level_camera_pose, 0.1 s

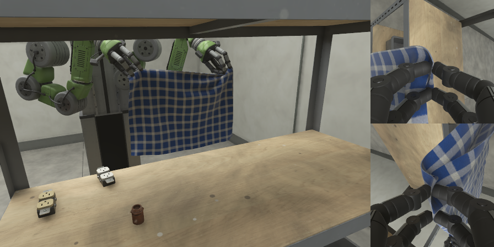R -179 67 851, 70 65 -30, -15 54 83, 0, tips 19 -7 145, 18 6 146, -18 9 148, -18 -6 149. L 162 82 987, 63 62 -47, 22 -72 -66, 0, tips 18 6 145, 18 -9 146, -18 -4 147, -18 4 147. Camera 1298, -1 30 95, 100 4 0
R455517463570565470485554583000t500500500i500500500m500500500r500500500 L540521497563562453522428434000t500500500i500500500m500500500r500500500

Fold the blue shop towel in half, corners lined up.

Rt499530479i500456464m500452461r500549457 L541521497563562453522428434000t500469479i500542468m500546461r500457462
